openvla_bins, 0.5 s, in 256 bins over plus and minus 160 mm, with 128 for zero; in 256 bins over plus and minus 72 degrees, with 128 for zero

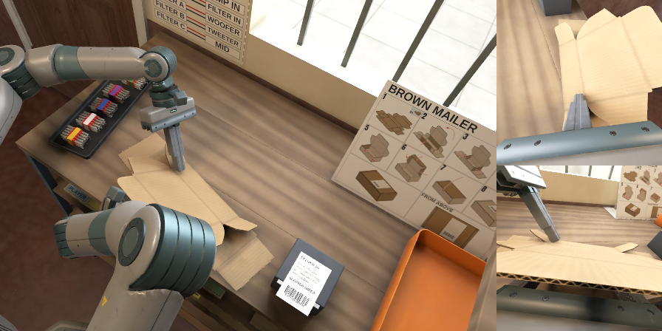R -180 98 950, 57 -14 81, 67 66 -35, 120. L -177 0 997, 10 89 45, -70 39 -60, 0. Base. Camera 888, 10 -55 -83

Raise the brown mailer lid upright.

128 128 128 128 128 128 240 128 128 128 128 128 128 1 128 128 128
